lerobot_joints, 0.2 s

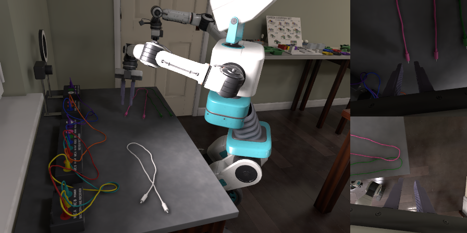R joints 117 43 -109 73 -72 96 9, 539 -317 922, 0 -1 -100, 32 -95 1, 30. L joints 101 2 -113 60 -76 95 -23, 528 96 787, -8 33 -94, -97 -24 0, 30. Torso joints 213. Base. Camera 22 1183 1370, 20 -86 -47, -96 -27 9
{"right_j1.pos": 117.1, "right_j2.pos": 42.7, "right_j3.pos": -108.6, "right_j4.pos": 72.8, "right_j5.pos": -71.8, "right_j6.pos": 96.5, "right_j7.pos": 9.2, "right_grip.pos": 23, "left_j1.pos": 101.4, "left_j2.pos": 1.9, "left_j3.pos": -113.1, "left_j4.pos": 59.6, "left_j5.pos": -76.2, "left_j6.pos": 95.2, "left_j7.pos": -23.0, "left_grip.pos": 24, "t1.pos": 213.2, "forward.pos": 0.0, "left.pos": 0.0, "turn_left.pos": 0.0}

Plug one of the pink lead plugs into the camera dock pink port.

{"right_j1.pos": 117.1, "right_j2.pos": 42.7, "right_j3.pos": -108.7, "right_j4.pos": 72.9, "right_j5.pos": -71.9, "right_j6.pos": 96.5, "right_j7.pos": 9.2, "right_grip.pos": 23, "left_j1.pos": 99.0, "left_j2.pos": 1.4, "left_j3.pos": -115.0, "left_j4.pos": 59.3, "left_j5.pos": -76.9, "left_j6.pos": 92.2, "left_j7.pos": -22.6, "left_grip.pos": 24, "t1.pos": 213.5, "forward.pos": 0.0, "left.pos": 0.1, "turn_left.pos": 0.0}
